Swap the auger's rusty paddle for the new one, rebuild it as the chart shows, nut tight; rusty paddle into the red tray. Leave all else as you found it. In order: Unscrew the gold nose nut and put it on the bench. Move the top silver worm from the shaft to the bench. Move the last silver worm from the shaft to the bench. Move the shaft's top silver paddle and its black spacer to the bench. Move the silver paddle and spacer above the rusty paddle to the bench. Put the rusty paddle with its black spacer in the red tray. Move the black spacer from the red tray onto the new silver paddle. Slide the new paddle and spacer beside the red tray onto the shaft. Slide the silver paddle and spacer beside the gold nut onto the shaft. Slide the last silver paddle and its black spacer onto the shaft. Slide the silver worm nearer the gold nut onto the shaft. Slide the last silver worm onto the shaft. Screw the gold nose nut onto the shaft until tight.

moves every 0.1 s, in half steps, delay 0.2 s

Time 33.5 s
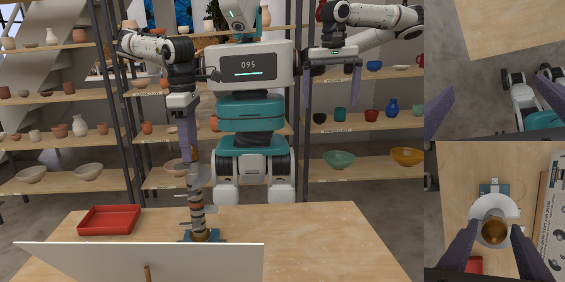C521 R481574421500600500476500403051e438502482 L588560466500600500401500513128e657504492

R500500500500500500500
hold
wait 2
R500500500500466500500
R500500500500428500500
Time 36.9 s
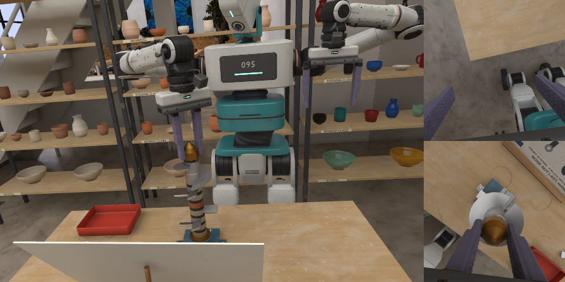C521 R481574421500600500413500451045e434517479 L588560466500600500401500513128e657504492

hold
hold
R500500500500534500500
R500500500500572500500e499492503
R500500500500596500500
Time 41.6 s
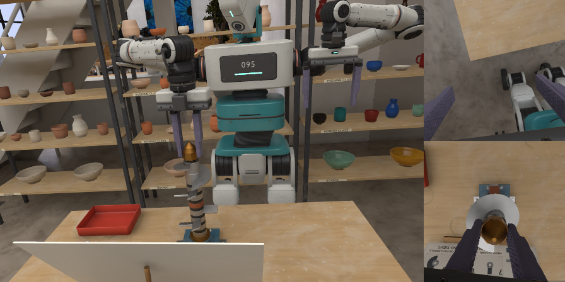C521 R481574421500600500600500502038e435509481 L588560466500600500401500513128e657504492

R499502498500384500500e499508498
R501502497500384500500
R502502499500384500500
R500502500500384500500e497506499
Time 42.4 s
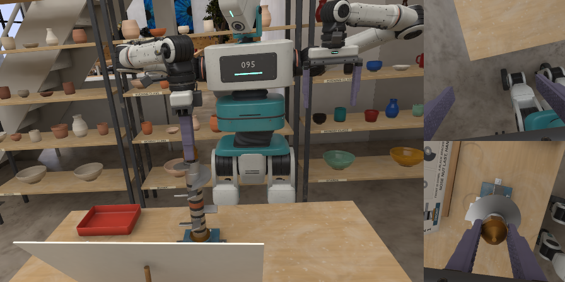C521 R481574421500600500478500598038e435514480 L588560466500600500401500513128e657504492

R500502500500384500500
R500502500500386500500e501506497
R500502500500402500500
R500500500500424500500
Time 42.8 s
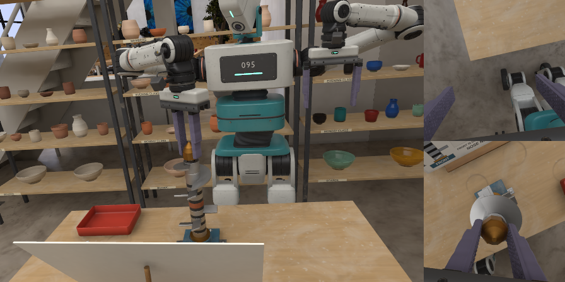C521 R481574421500600500411500545038e435515479 L588560466500600500401500513128e657504492

R500496500500458500500
R500492500500486500500
hold
hold
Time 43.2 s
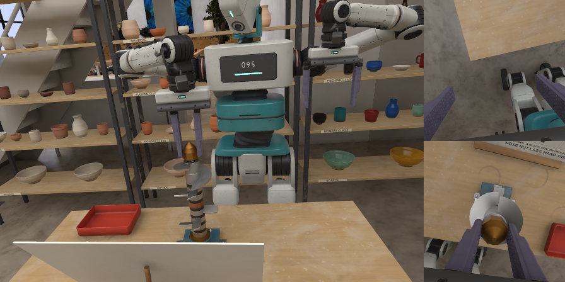C521 R481574421500600500400500501038e435516479 L588560466500600500401500513128e657504492

hold
R500482500
R504470502
R511466510500502500500
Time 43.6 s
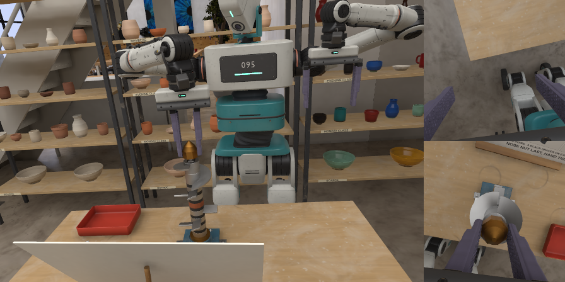C521 R481573421500600500400500500038e435516479 L588560466500600500401500513128e657504492

R520474521500504500500
R533494536500506500500e498490504
R540518548500508500500e491500505
R547544551500508500500e492510502
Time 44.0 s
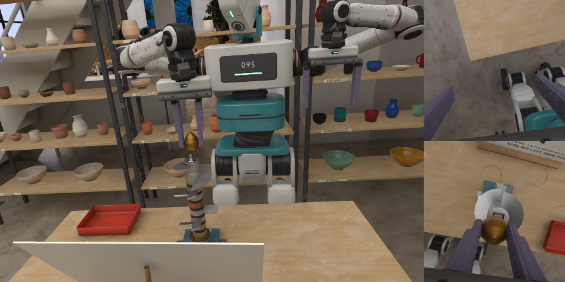C521 R484567424500600500400500502038e435513480 L588560466500600500401500513128e657504492

R549564550502508499500
R545578543502508499500
R539584535500506500500
R537590527500506500500
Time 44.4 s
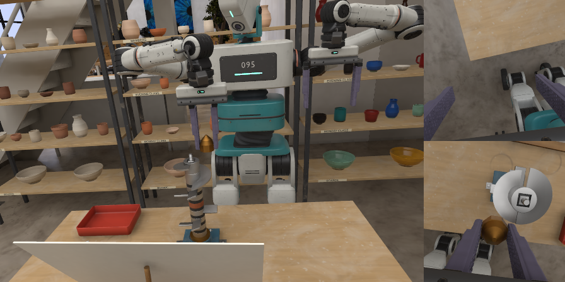C521 R493576434500600500400500507038e434515480 L588560466500600500401500513128e657504492

R536592521502506499500e517536485
R533594515502506499500
R530594510
R530594508499504498500
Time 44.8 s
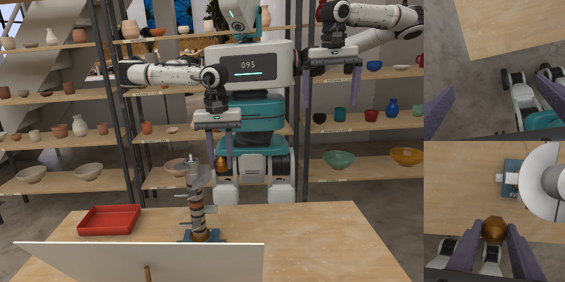C521 R501596440500600500401500512038e436524477 L588560466500600500401500513128e657504492

R530596508499506498500
R527596507e531550489
R523594507498504501500e530546491
R516588504e523542496
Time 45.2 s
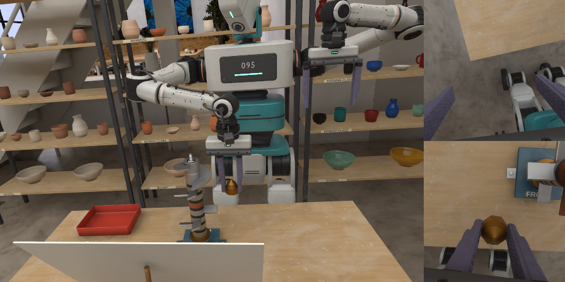C521 R509620442500600501401500517038e443538473 L588560466500600500401500513128e657504492

R511578503
R505558501
R503542501
R500528500
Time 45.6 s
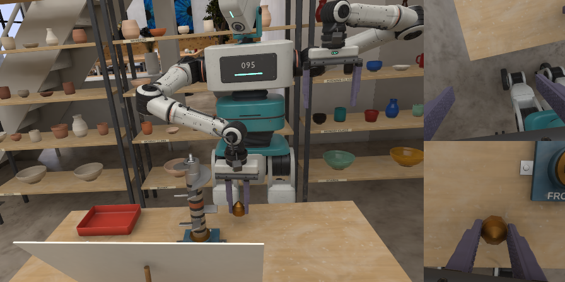C521 R512638443500600500402499518038e448545472 L588560466500600500401500513128e657504492

R500518500
R500508500
hold
hold
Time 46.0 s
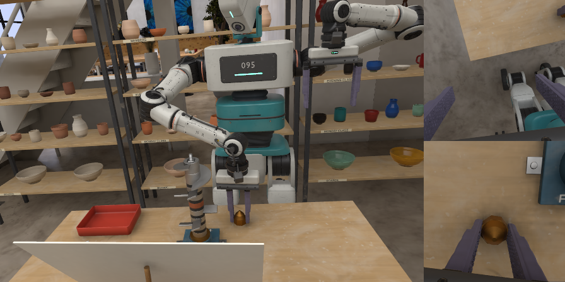C521 R512645443500600500402500518038e449550473 L588560466500600500401500513128e657504492

R500504500500502500527
hold
R500502500500500500500
hold
hold
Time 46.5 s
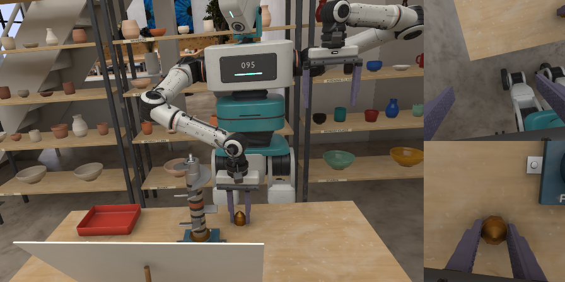C521 R512645443500600500402500519038e449550473 L588560466500600500401500513128e657504492

hold
hold
hold
R499494498
R496480498
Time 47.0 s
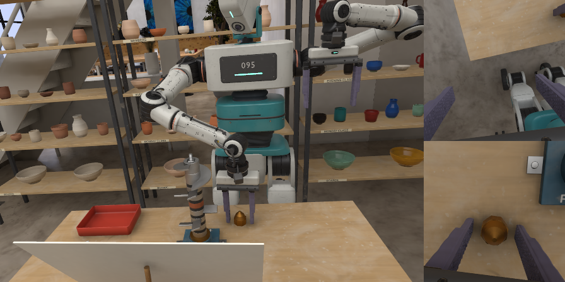C521 R512645443500600500402500518065e449550473 L588560466500600500401500513128e657504492

R494458494500502500500
R489436490500506500500
R484420489500514500500e479454501
R478410487500520500500e476448503
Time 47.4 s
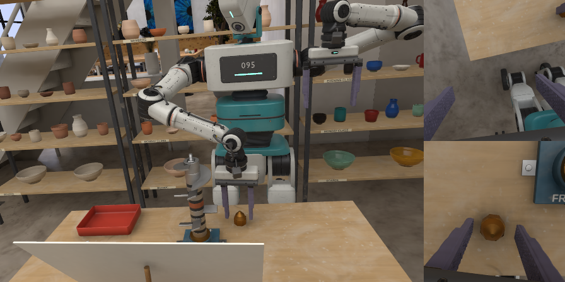C521 R511639442500600500402500520065e448548473 L588560466500600500401500513128e657504492

R476406487502524499500e477450504
R473406486503528501500e476452507
R472404484501530502500e479450508 Le498500501
R473404486500532500500e478454511
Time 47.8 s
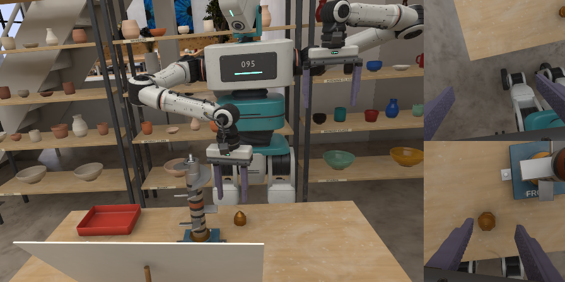C521 R506619439500600500406501535065e442537474 L588560466500600500401500513128e657504492

R473404486500532500500e483454510
R473404486501532502500e490450511
R469412479501532502500
R461420470502530499500
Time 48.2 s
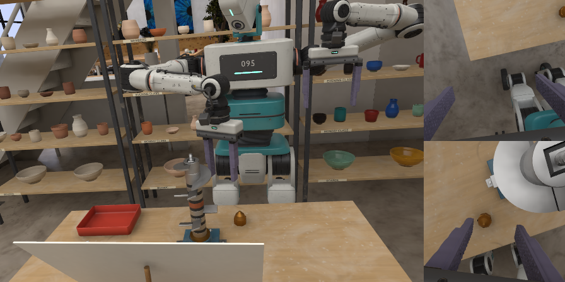C521 R500595436500600499419500559065e437524477 L588560466500600500401500513128e657504492

R453438461502524499500
R444462454500516500500
R448482456498510501500
R455494464
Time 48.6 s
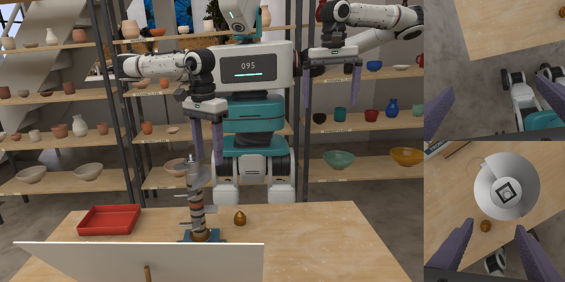C521 R491582429501600500431500572065e435519478 L588560466500600500401500513128e657504492

R466500474501502502500
R475504482
R487504489
hold
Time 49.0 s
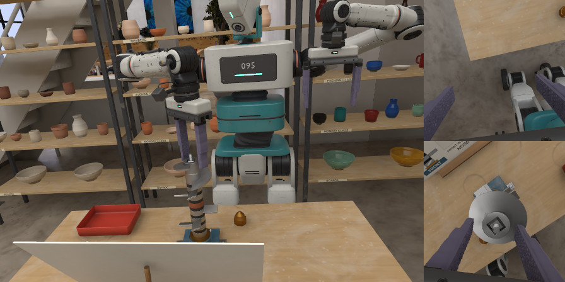C521 R482580422500600501434500575065e434519479 L588560466500600500401500513128e657504492

hold
R500500500498500501464
hold
hold
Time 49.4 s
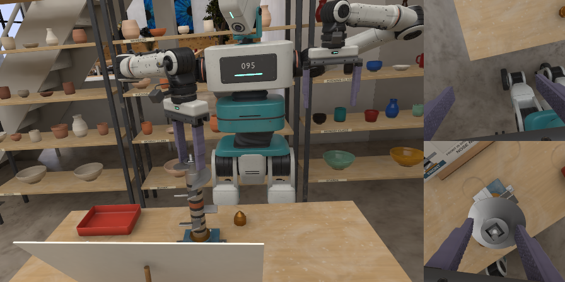C521 R481580421500600500434500575065e434519479 L588560466500600500401500513128e657504492

hold
hold
hold
hold
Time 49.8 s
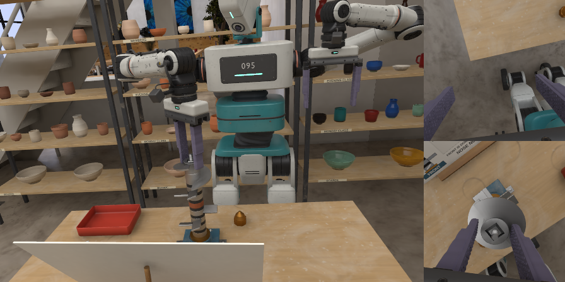C521 R481580421500600500434500575041e434519479 L588560466500600500401500513128e657504492

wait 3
R500484500e499484503
R500466500
R500444500
R500430500
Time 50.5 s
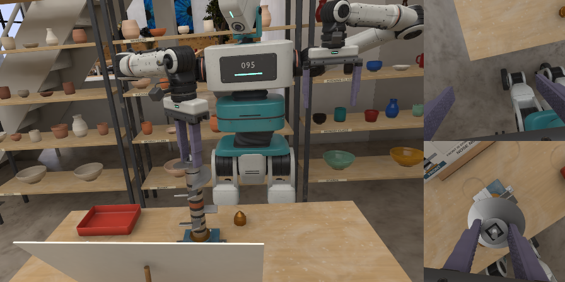C521 R481577421500600500434500575041e434517479 L588560466500600500401500513128e657504492

R496434505
R491450512
R478474522
R468496536
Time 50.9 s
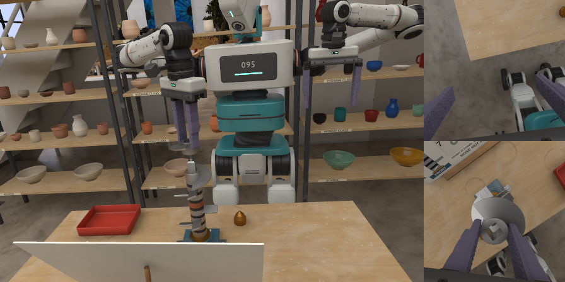C521 R480564422500600500434500575041e435512480 L588560466500600500401500513128e657504492

R462528542e451512532
R462556542502500499500e447522536
R463580539
R468590536
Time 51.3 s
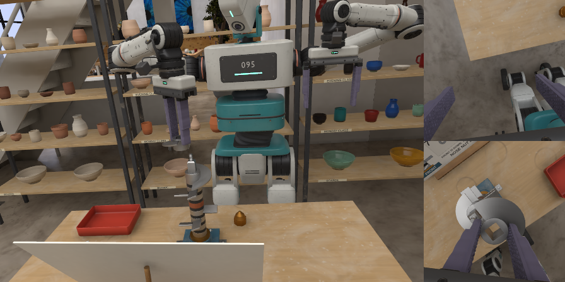C521 R472570430500600499434500575041e424514487 L588560466500600500401500513128e657504492

R469594535
R468594533
R470596532e471538529
R470596532e474534530
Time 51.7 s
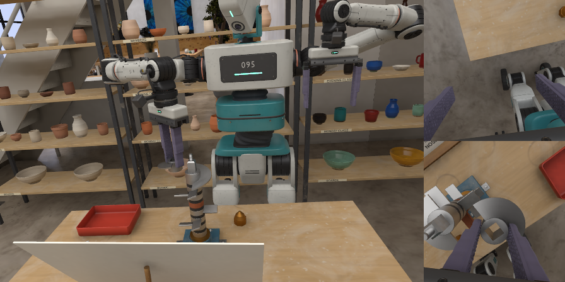C521 R466588437500600500434500575041e417522493 L588560466500600500401500513128e657504492

R469594530e475534532
R467594531e481536530
R470596532e483536526
R474596530e489536521
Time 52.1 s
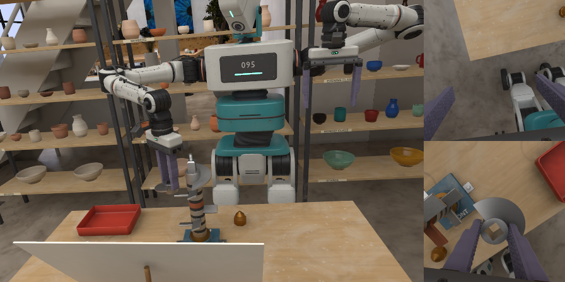C521 R458613445500600500434500575041e410532501 L588560466500600500401500513128e657504492

R479590524e496534512
R484580516e500528504
R489564509e501520502
R495546503
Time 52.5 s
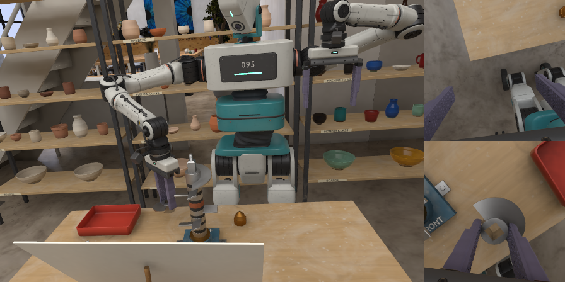C521 R454631450500600500434500575041e408538504 L588560466500600500401500513128e657504492

R499530503
R500520500
hold
R500500500
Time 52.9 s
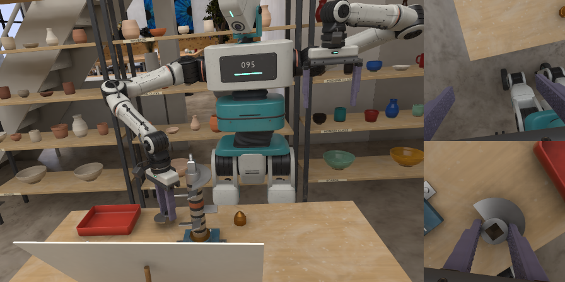C521 R452641451500600500434500575041e409543504 L588560466500600500401500513128e657504492

hold
hold
R500502500500500500524
hold
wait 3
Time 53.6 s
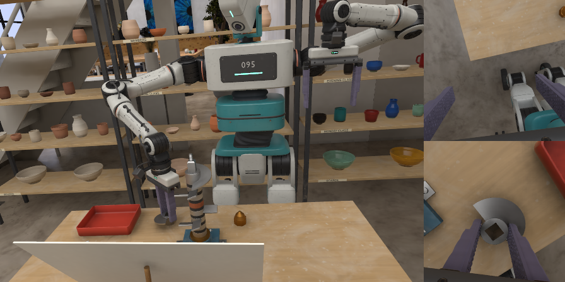C521 R453642450500600500434500575061e409543503 L588560466500600500401500513128e657504492

hold
R501492497
R499480491
R497460479
R497440467
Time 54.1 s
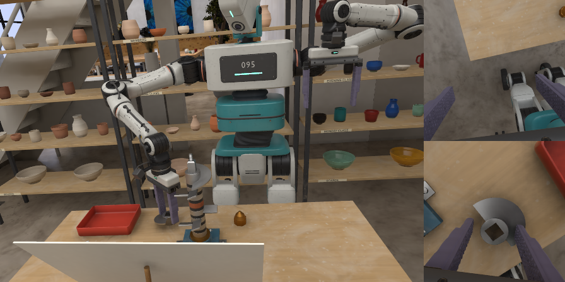C521 R453642450500600500434500575065e409543503 L588560466500600500401500513128e657504492

R496426458
R497416453
R498412450
R497410448e515460475
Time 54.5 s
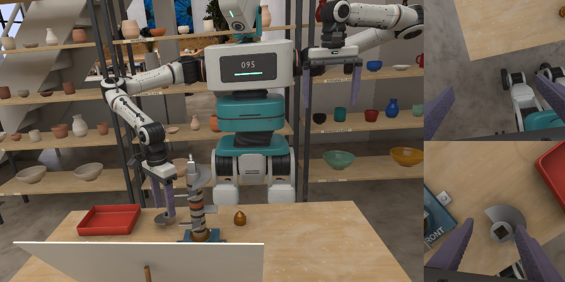C521 R452629444500600500434500575065e410539502 L588560466500600500401500513128e657504492

R500410449
R506412448
R519420446
R537430445
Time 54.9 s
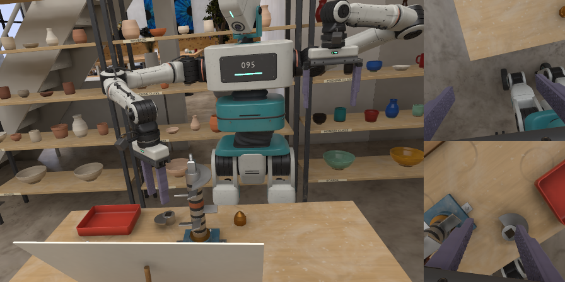C521 R452607431500600500434500575065e415530494 L588560466500600500401500513128e657504492

R555444448
R570454453
R574466467e558476456
R573476486
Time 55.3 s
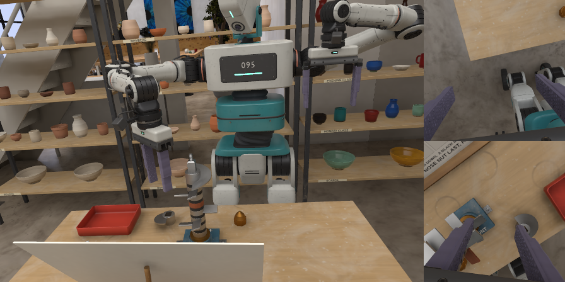C521 R459594421500600500434500575065e423526486 L588560466500600500401500513128e657504492

R563486504
R550496517
R536500521
R525502518
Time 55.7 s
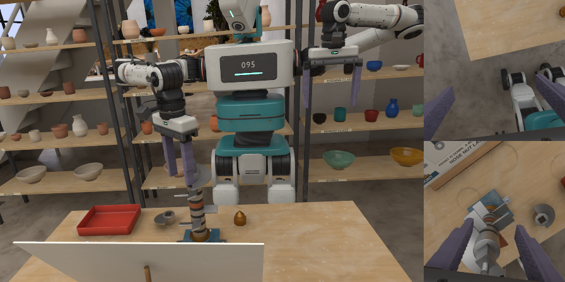C521 R475588417500600500434500575065e433522479 L588560466500600500401500513128e657504492

R514502512
R506502506
hold
hold
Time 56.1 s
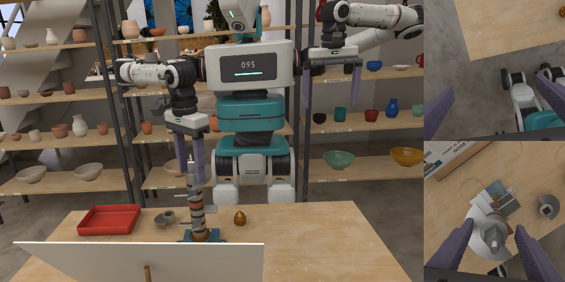C521 R481588421500600500434500575065e433522479 L588560466500600500401500513128e657504492

R500500500500500500464
hold
hold
hold
hold
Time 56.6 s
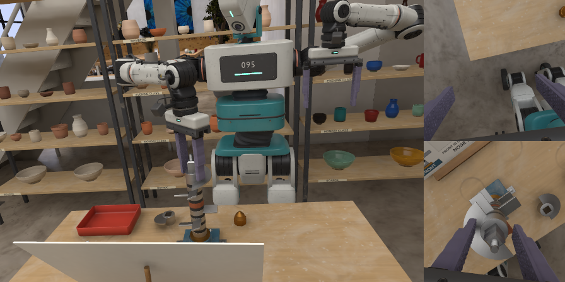C521 R481588421500600500434500575042e433522479 L588560466500600500401500513128e657504492

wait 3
R502486499
R502466499
R500444500
R500430500
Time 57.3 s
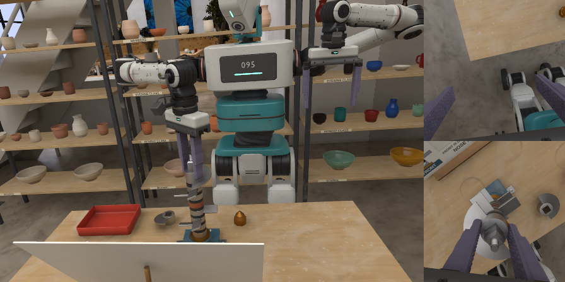C521 R481587421500600500434500575041e433522479 L588560466500600500401500513128e657504492

R500422500e509458504
R502422499
R506436499
R518454499
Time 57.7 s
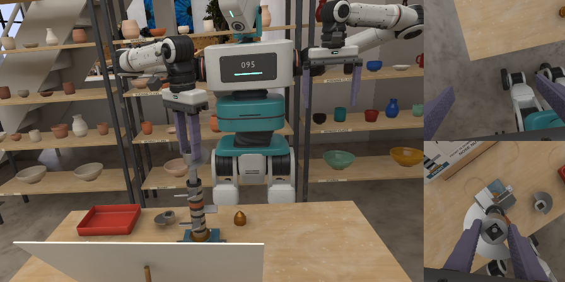C521 R481569421500600500434500575041e435513479 L588560466500600500401500513128e657504492

R533474497
R546496496
R550526493
R550554493
